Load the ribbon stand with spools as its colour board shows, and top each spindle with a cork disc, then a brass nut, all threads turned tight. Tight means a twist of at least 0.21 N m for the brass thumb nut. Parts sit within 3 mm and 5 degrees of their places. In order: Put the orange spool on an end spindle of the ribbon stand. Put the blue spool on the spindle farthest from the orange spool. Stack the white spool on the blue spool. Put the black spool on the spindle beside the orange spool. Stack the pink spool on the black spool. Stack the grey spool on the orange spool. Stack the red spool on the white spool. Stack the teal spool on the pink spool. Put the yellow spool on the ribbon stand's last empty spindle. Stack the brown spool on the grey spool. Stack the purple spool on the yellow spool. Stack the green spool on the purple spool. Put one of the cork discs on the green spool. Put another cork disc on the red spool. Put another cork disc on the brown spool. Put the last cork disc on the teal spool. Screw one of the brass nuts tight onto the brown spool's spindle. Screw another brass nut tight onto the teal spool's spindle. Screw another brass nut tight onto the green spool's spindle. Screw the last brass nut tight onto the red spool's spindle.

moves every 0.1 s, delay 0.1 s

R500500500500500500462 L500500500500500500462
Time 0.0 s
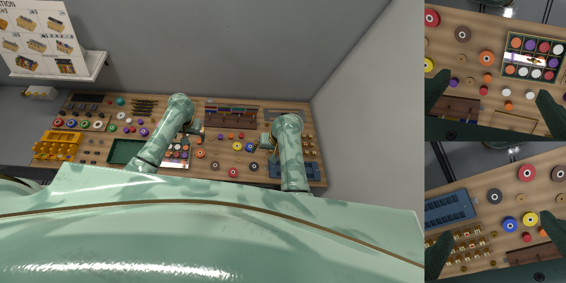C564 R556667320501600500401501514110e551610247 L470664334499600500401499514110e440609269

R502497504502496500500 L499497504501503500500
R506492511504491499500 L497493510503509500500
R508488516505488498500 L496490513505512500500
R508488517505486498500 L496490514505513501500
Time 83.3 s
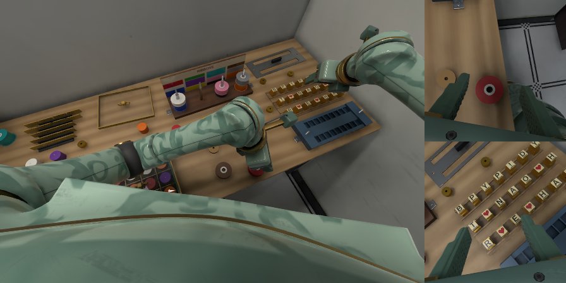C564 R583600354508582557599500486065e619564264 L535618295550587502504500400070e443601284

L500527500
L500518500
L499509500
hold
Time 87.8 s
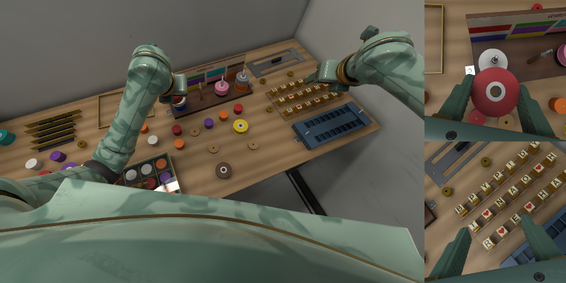C564 R583600354508582557599500486065e619564264 L464608347497586550600500504053e426604278

L498502514
L497503528
L496503530
L497504524500500499500
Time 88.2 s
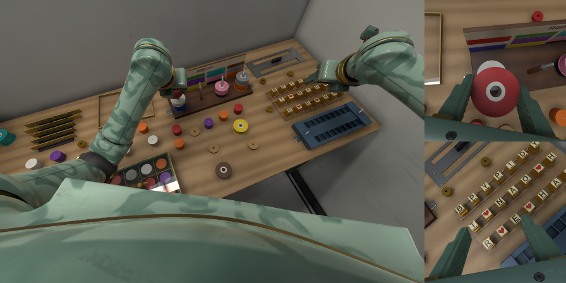C564 R583600354508582557599500486065e619564264 L463610356497587550600501504053e424601284

L498508513
L500514504
L500518500
L500520499
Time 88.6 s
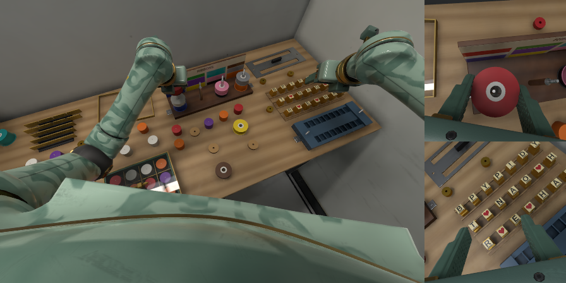C564 R583600354508582557599500486065e619564264 L463615360498587550600500504053e420599285

L500521499
L499520500
L500515500
L500509499
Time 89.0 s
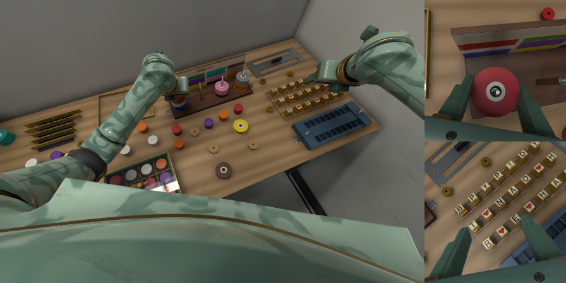C564 R583600354508582557599500486065e619564264 L463623360498587550600500504053e418600283

L499504499
L500501500
hold
hold
L500501500500500500519
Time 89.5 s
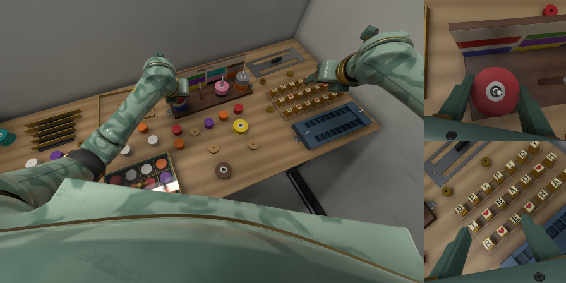C564 R583600354508582557599500486065e619564264 L463625360498587550600500504053e417600283

hold
L500500500
hold
L500497499
